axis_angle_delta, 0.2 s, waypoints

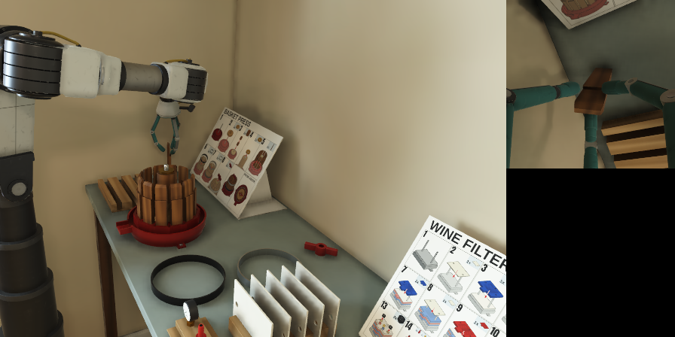R 614 162 129, 12 16 -98, -92 -35 -17, 30, tips 0 -21 199, 19 11 199, -18 11 199. Base. Camera -320 -1073 674, 70 61 -37, 67 -74 6

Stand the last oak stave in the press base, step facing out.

position: 0.0 0.0 0.0; rotation: -0.94 0.00 0.35 0.3; gripper: 1.6; thumb: 0.0 0.7 0.0; index: -0.6 -0.4 0.0; middle: 0.6 -0.4 0.0
base: 0.0 0.0 0.0
